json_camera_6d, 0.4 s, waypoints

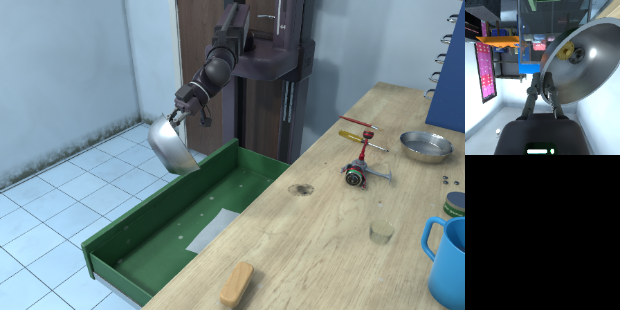R -159 -64 873, -61 74 -30, 75 41 -53, 4. Camera 1395, 0 -85 -53
{"arm": {"position": [-0.159, -0.064, 0.873], "rotation": [0.268, 0.540, 0.798, 0.748, 0.406, -0.526], "gripper": 0.004}}

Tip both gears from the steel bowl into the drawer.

{"arm": {"position": [-0.159, 0.025, 0.928], "rotation": [0.268, 0.544, 0.795, 0.748, 0.403, -0.528], "gripper": 0.000}}
